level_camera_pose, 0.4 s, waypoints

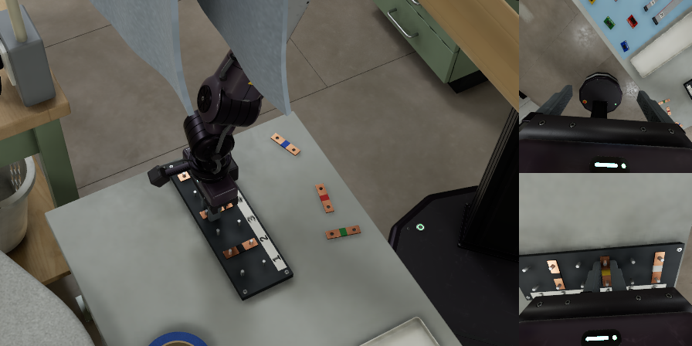R -45 1254 798, 0 100 0, -48 0 88, 15. L 452 970 499, 0 100 0, -96 0 28, 110. Camera 1278, 3 82 57, 100 -3 0
R489813450500600500452500588015 L613742375500600500404500528110

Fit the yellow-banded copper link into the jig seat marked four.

R489814450500600500452500588030
